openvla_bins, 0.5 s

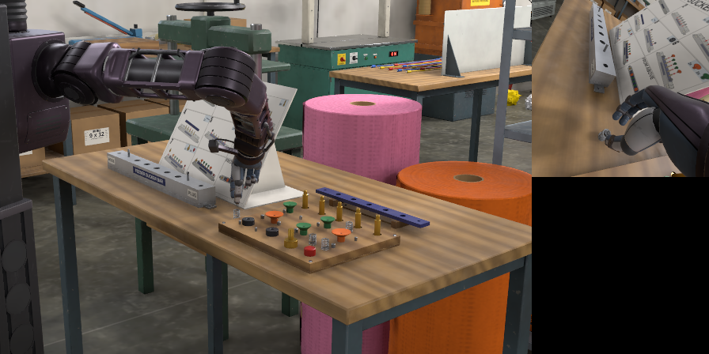R -63 42 1690, -11 96 27, -8 -28 96, 23, tips 13 22 105, 20 57 105, 5 57 105, -8 34 55, -18 33 50. Base. Camera 550, 0 -96 -27

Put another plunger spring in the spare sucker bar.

127 130 129 128 133 112 72 128 128 128 128 128 128 128 128 128 128 128 128 128 128 128 128 128 128
